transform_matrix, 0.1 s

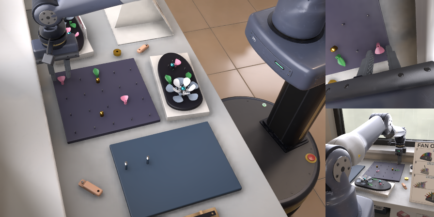R 719 -187 38, 0 0 -100, 99 -15 0, 29. Base. Camera 863 580 815, -35 -53 -77, -88 47 7
matrix: 0.145 0.989 0.002 0.719 0.989 -0.145 -0.003 -0.187 -0.003 0.003 -1.000 0.038; gripper: 0.029
base: 0.000 0.000 0.000

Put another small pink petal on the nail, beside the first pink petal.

matrix: 0.145 0.989 0.006 0.718 0.989 -0.145 -0.002 -0.187 -0.001 0.007 -1.000 0.032
